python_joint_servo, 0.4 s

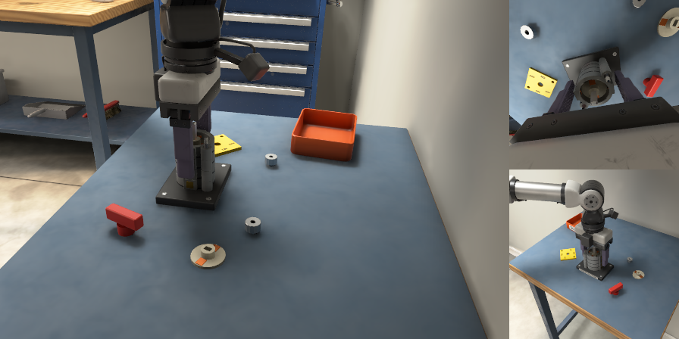R joints -19 93 95 100 87 85 -57, 684 -268 52, 0 0 -100, -40 -91 0, 72. Torso joints 610. Camera 627 -784 322, 23 84 -49, 97 -25 3
arm.servo_j([-0.324, 1.630, 1.653, 1.739, 1.525, 1.476, -0.994])
arm.gripper.move(0.072)
torso.move(0.610)

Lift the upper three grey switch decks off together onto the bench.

arm.servo_j([-0.321, 1.625, 1.665, 1.741, 1.539, 1.468, -0.999])
arm.gripper.move(0.032)
